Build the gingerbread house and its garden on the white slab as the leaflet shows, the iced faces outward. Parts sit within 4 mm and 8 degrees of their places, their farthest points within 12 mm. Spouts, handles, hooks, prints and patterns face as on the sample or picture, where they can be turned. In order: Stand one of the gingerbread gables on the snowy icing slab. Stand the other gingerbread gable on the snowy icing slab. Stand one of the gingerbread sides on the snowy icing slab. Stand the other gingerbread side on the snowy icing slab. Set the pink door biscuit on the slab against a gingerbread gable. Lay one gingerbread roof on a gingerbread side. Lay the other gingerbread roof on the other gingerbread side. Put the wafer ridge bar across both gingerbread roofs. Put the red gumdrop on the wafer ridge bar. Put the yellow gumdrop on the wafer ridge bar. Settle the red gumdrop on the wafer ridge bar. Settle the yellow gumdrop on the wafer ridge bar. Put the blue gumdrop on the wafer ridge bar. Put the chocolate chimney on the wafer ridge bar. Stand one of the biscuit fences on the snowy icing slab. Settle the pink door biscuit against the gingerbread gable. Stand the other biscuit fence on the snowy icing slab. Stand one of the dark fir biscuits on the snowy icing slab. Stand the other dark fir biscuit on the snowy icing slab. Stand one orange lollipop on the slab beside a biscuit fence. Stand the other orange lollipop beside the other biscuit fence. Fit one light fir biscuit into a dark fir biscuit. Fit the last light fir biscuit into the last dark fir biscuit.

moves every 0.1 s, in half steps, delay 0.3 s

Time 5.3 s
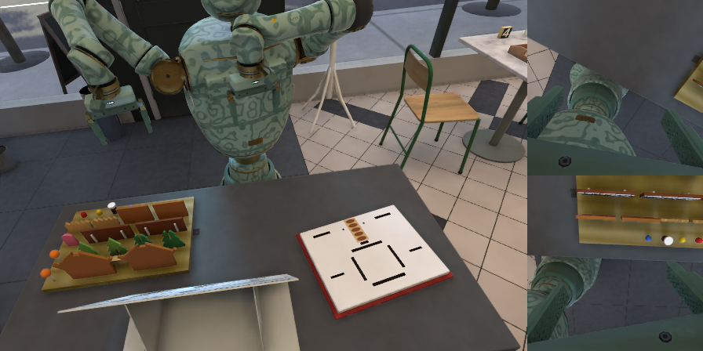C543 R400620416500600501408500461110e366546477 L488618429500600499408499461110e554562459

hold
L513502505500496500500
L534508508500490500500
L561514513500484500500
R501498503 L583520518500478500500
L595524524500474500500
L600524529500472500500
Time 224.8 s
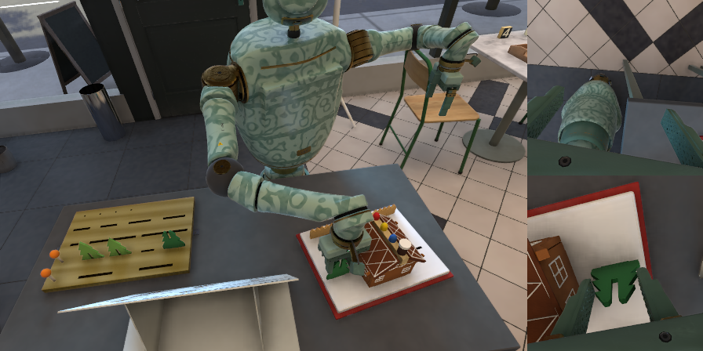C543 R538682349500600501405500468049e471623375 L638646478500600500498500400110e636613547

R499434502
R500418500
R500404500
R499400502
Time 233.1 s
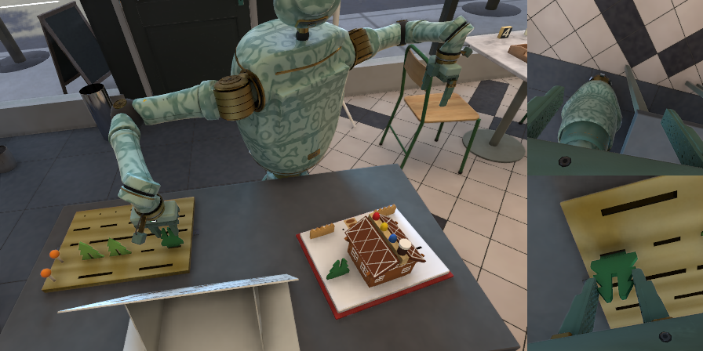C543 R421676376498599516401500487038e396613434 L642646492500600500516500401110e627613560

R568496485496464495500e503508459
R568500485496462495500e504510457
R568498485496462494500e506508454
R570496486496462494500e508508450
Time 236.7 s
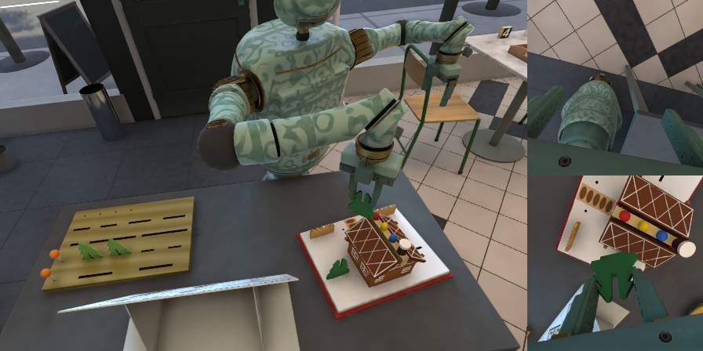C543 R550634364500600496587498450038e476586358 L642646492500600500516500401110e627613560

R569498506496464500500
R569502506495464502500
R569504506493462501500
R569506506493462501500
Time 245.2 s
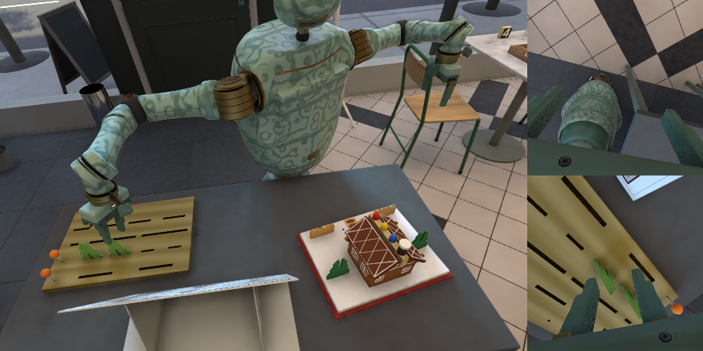C543 R389662365484598487464482408038e396615444 L642646492500600500516500401110e627613560

R387498505487534504500
R390506504487534504500
R397518503487532503500
R418540503490524502500
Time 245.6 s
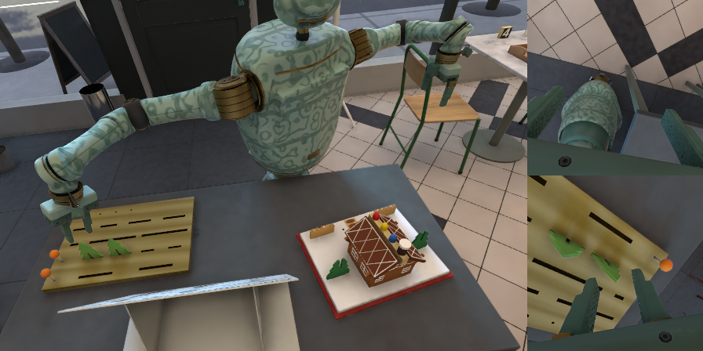C543 R364662366480597484443475422038e397619443 L642646492500600500516500401110e627613560

R444558500494516504500
R470558498496510503500e507530481
R489546499e507528490
R498526499
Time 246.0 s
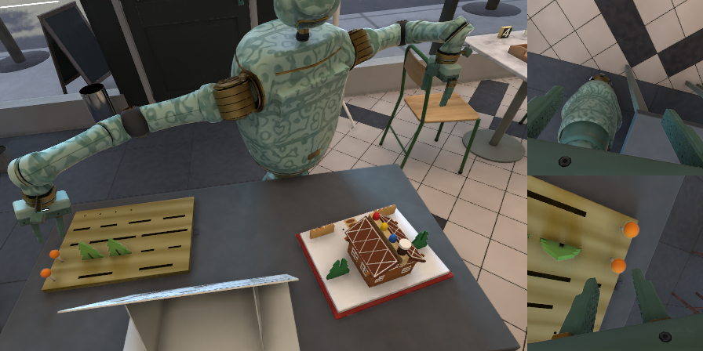C543 R343667367475595481427469439038e397622437 L642646492500600500516500401110e627613560

hold
hold
hold
R497508496
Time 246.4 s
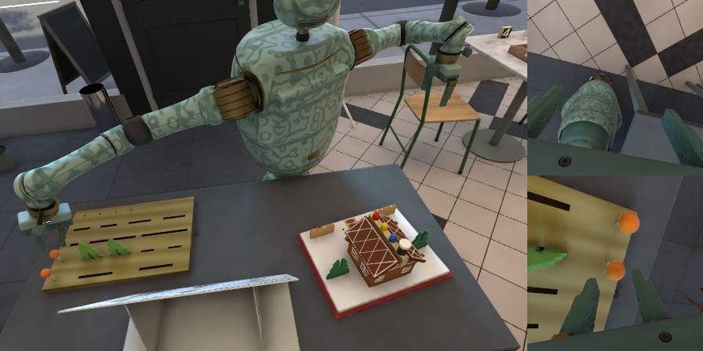C543 R339677367474595481425467443038e398627434 L642646492500600500516500401110e627614560

R494518495
R490526493
R490528493
R492526494499498502500
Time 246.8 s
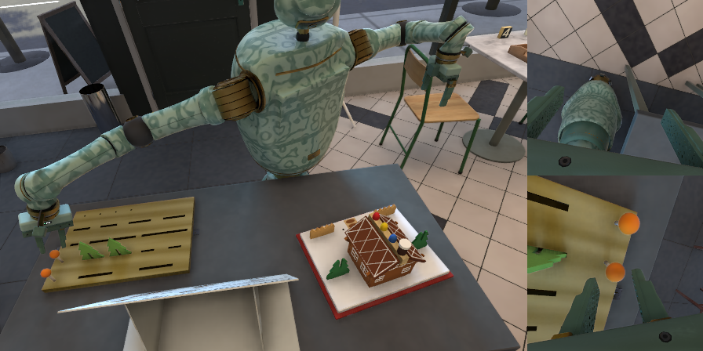C543 R339678366473594481425467443038e399627434 L642646492500600500516500401110e627614560

R494522495
R496512498
hold
hold
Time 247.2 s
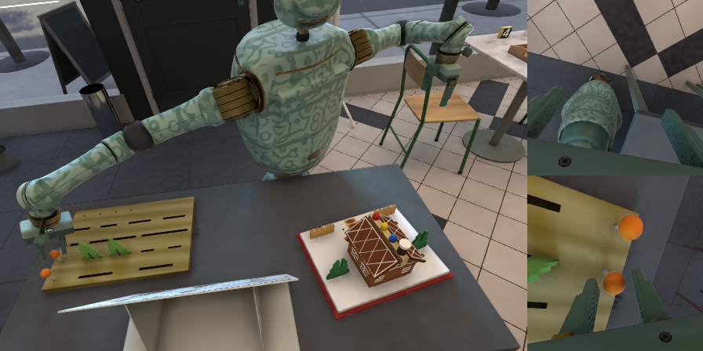C543 R337684365473594480426467442038e399629431 L642646492500600500516500401110e627614560

R500500500
R500500500500500500482
hold
hold
hold
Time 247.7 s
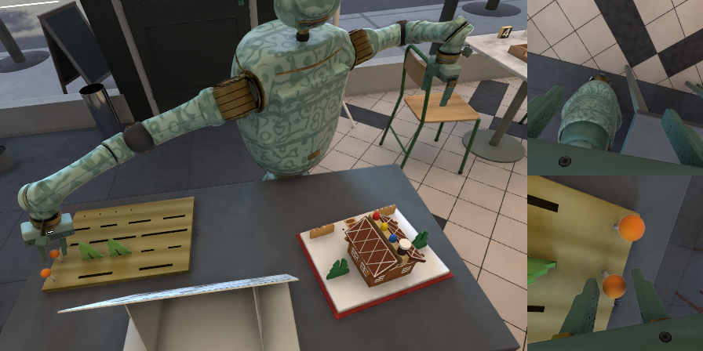C543 R337685365473594480426466442038e399630430 L642646492500600500516500401110e627614560

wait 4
R502500501
hold
hold
hold
R500484500
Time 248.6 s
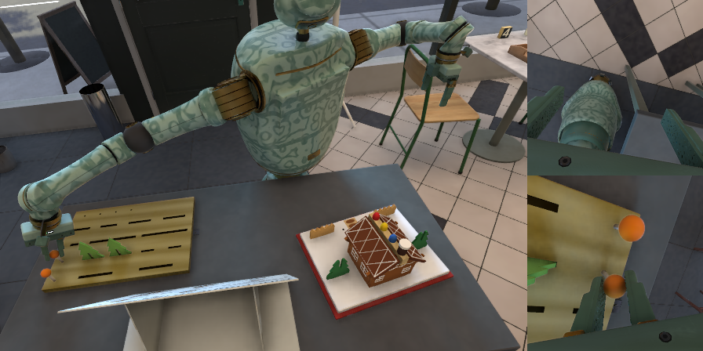C543 R337685365473594480426466442023e399630430 L642646492500600500516500401110e627614560

R500466500
R500450500
R503440499
R520430492503498499500e495476509
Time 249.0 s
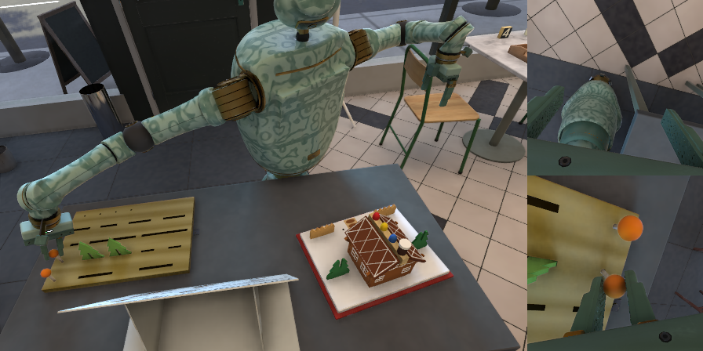C543 R337683365473594480426466442023e399630430 L642646492500600500516500401110e627614560

R542428483504494497500
R570452473506490496500
R592482464508486497500
R603500461509484496500
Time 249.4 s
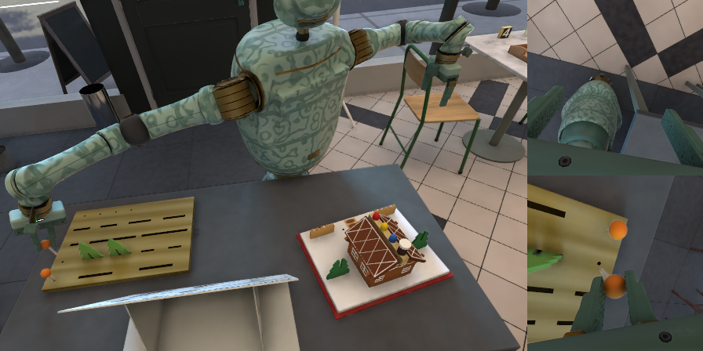C543 R340669363473594480426467441023e398624432 L642646492500600500516500401110e627613560

R605502462510482494500e498492490
R607502463508482493500e497492483
R609502464508484493500e498486477
R608500465510484494500e498482472
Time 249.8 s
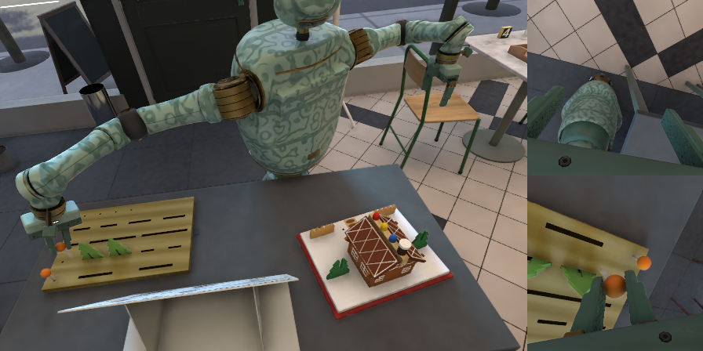C543 R359665356477596484432472432023e397620433 L642646492500600500516500401110e627613560

R609502468509482496500e500484464
R609502471507482495500e501484462
R610500473508482493500e503484459
R611500476508482493500e504480457
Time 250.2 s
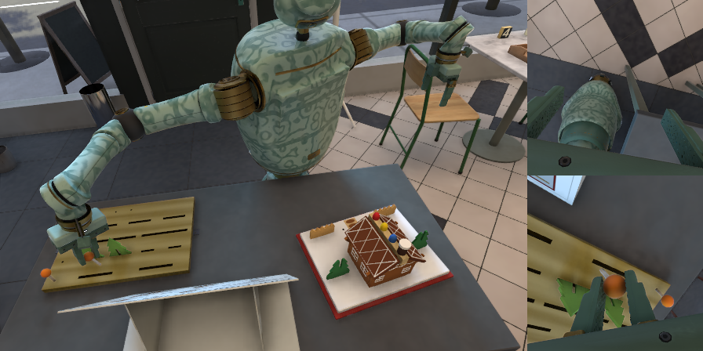C543 R379666350482597487439478424023e396618429 L642646492500600500516500401110e627613560

R612500479506482492500e507480452
R612498483506482492500e509484451
R612498488506482492500e511490452
R614498493505482491500e514492451
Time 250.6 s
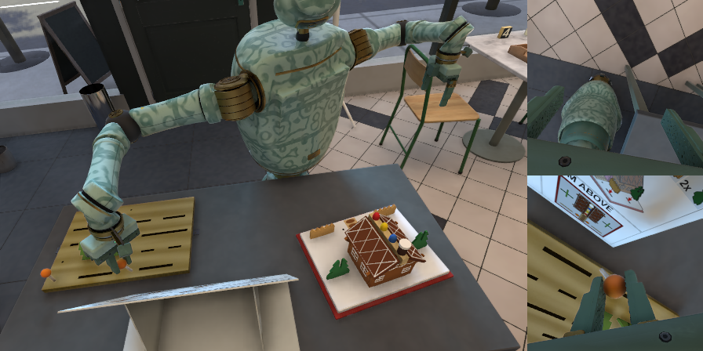C543 R406666344487599491451486414023e397614420 L642646492500600500516500401110e627613560

R613496495504482493500e516490452
R612496501502480492500e516492452
R612498506501480494500e519492454
R612496510498482495500e520490452
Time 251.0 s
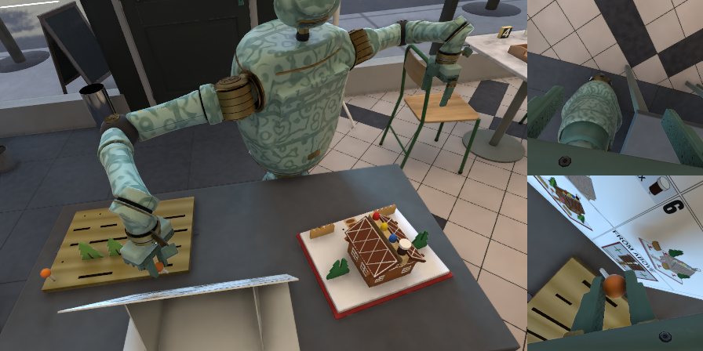C543 R430665341493600494462492408023e399611410 L642646492500600500516500401110e627613560

R612498515496482494500e525492452
R612498519495482493500
R607498523494480495500
R607498528493480496500
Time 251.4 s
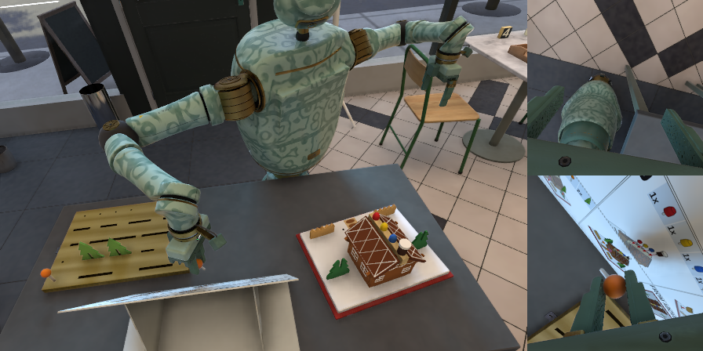C543 R454665343498600493475493404023e403609399 L642646492500600500516500401110e627613560

R605498531493482496500
R605498536490482497500
R603498540490482497500
R602496543492482498500
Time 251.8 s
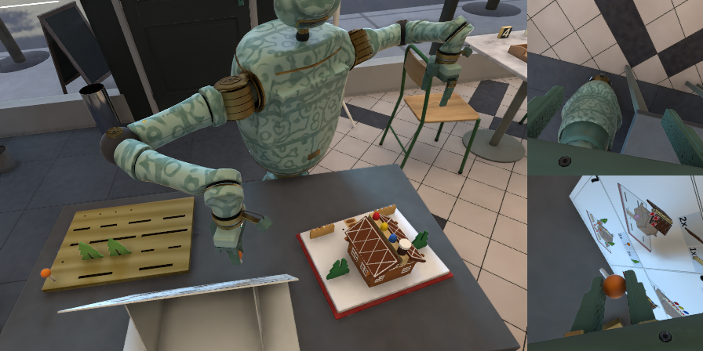C543 R475665348502599489487489401023e410606388 L642646492500600500516500401110e627613560

R600496547492484498500e578480435
R601498549491484500500e592482435
R598498550491482500500e603482440
R598498555491482500500
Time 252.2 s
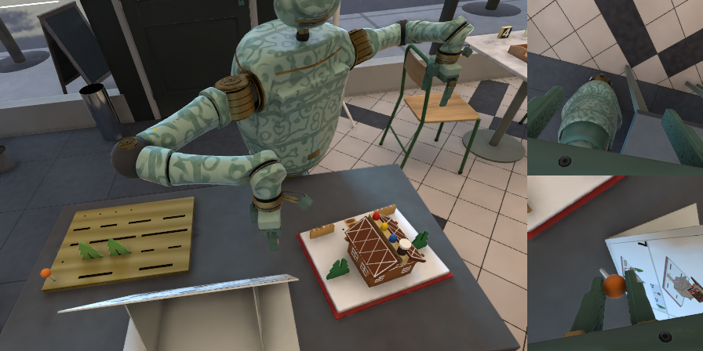C543 R500665357505598482502482402023e423604374 L642646492500600500516500401110e627613560

R595496556491484500500
R594496557491484500500
R594500557491484500500
R591506555491484500500
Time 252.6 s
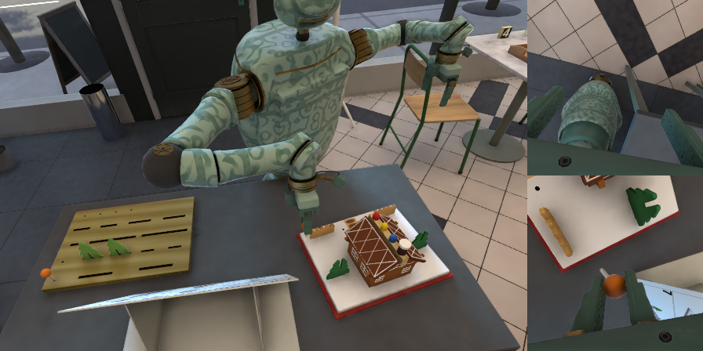C543 R521664368507597476514475404023e445600361 L642646492500600500516500401110e627613560

R583518554493484501500
R564540542493488501500
R543560526496492500500
R520560513
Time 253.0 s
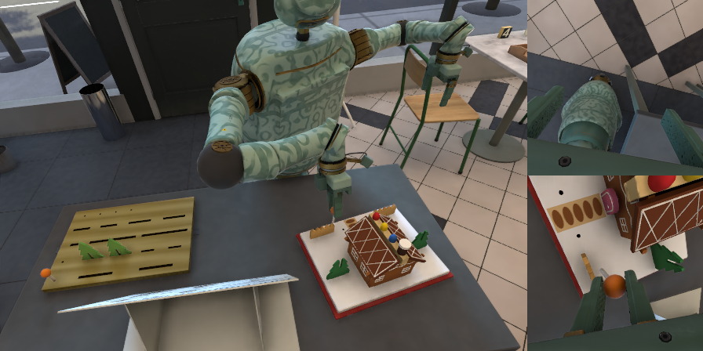C543 R540665380509595470525469408023e474597356 L642646492500600500516500401110e627613560

R505548503
R498526499
R498508499
hold
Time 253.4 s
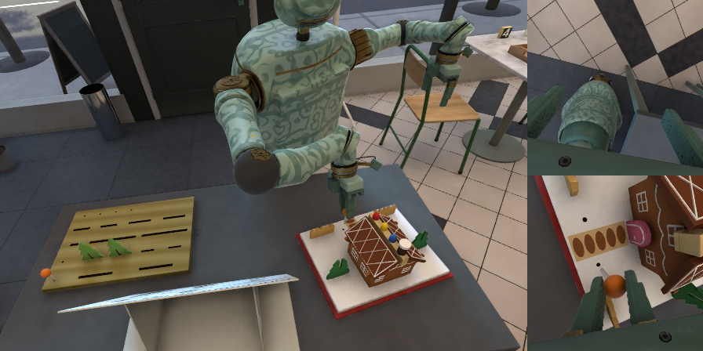C543 R549677386510594468530467411023e490603358 L642646492500600500516500401110e627613560

hold
R498508499497500501500
R498516499
R498518499
R497516501
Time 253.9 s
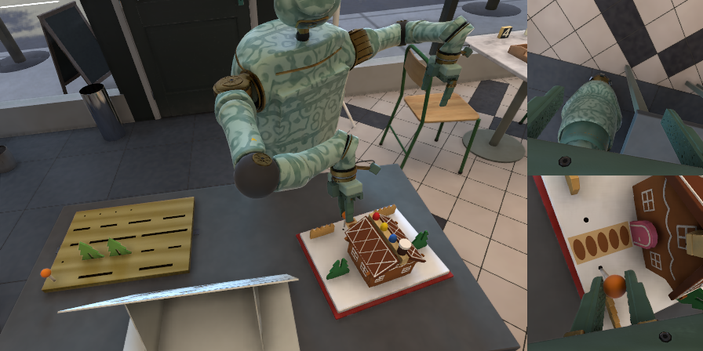C543 R549679386510594468530467410023e491606358 L642646492500600500516500401110e627613560

R498516499
R500516500
R500518500
R500518500
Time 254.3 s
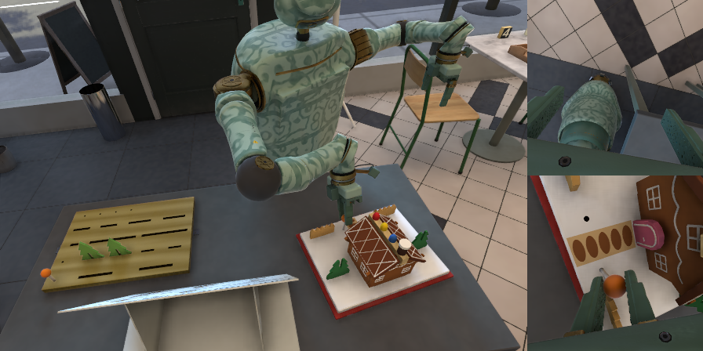C543 R548683386510594467530466411023e491609358 L642646492500600500516500401110e627613560

R497514501
hold
hold
hold
